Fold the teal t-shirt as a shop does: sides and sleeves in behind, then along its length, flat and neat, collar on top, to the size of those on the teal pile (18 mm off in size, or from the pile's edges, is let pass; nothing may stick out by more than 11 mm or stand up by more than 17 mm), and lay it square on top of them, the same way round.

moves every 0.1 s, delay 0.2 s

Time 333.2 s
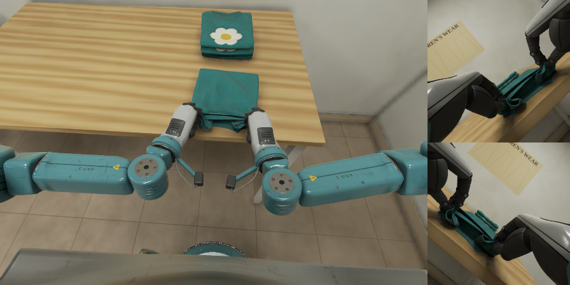C559 R522610329494575566500434575000t514546621i521553625m506556626e597575281 L487610333522575563483566427000t518458623i522444626m504449624e399581281

hold
R500500500501500500500
hold
hold
hold
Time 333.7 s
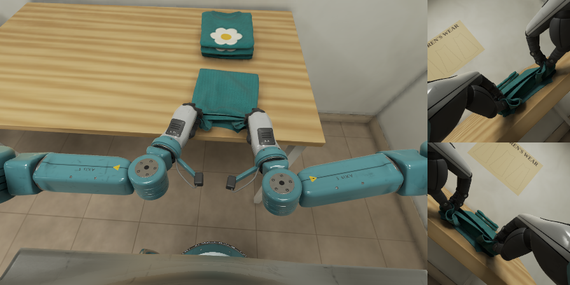C559 R523610329494575566500433575000t514546621i521553625m506556626e597575281 L487610333522575563483566427000t518458623i522444626m504449624e399581281

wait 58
R500496502499500500500 L500495502
R501491503498500500500 L500490504498500500500
R501486505497500500500e503488506 L501487505497500500500
R501484506496500500500 L501485505497500500500
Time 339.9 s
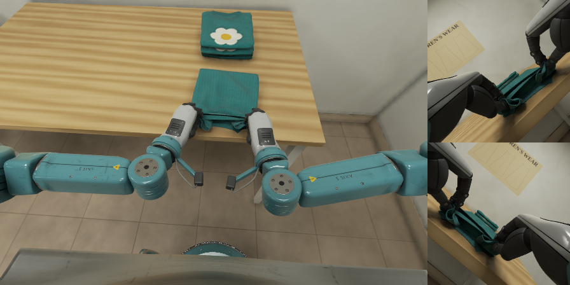C559 R522609329494575566500434575000t514546621i521553625m506556626e597575281 L487609333522575563483566427000t518458623i522444626m504449624e399581282

R500482508496500501500 L501482507496500501500
R501481509496500501500 L501481509495501501500
R501479510495500501500 L502479510495501500500e501483513
R501477511495500500500 L501477512495500500500
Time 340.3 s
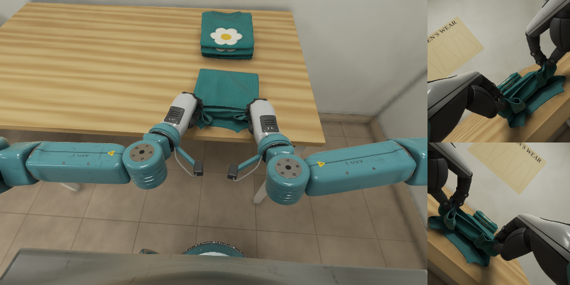C559 R523603331493578562500438578000t514546621i521553625m506556626e599570284 L487603335521578559482562424000t518458623i522444626m504449624e399578285

R501476513495499500500e504480507 L502475513495500501500
R502475514496500501500e504478507 L502474514495500501500
R502473516496500501500 L502474516496500501500
R502473518495500501500 L502473518496500501500
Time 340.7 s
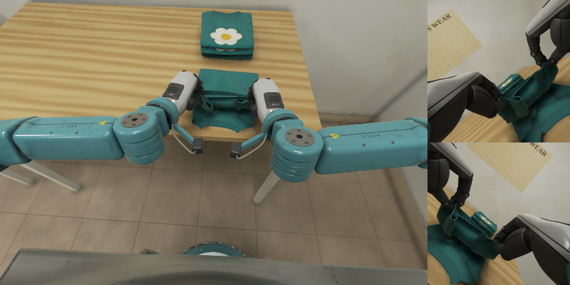C559 R523595335493582557501443582000t514546621i521553625m506556626e600563286 L488595339521582553482557420000t518458623i522444626m504449624e400570290

R502473519495500501500 L502472519495500500500
R503472521495500500500 L503472520495500500500
R503473522495500500500 L503473522495500501500
R503474523495500501500e499478506 L503474524495500501500e508477512
